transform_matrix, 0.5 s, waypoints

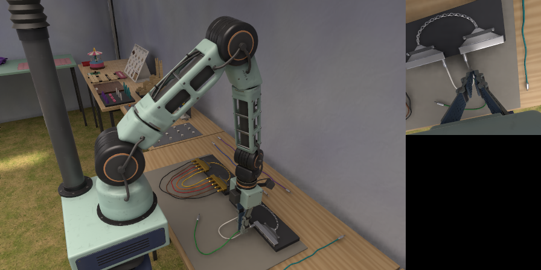R 386 -13 57, -2 0 -100, 1 -100 0, 8. Base. Camera -49 -586 791, 40 79 -47, 89 -46 -1
matrix: 1.000 0.012 -0.016 0.386 0.012 -1.000 -0.002 -0.013 -0.016 0.002 -1.000 0.057; gripper: 0.008
base: 0.000 0.000 0.000

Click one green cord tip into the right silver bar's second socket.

matrix: 1.000 0.012 -0.019 0.389 0.012 -1.000 -0.003 -0.013 -0.019 0.003 -1.000 0.054; gripper: 0.000
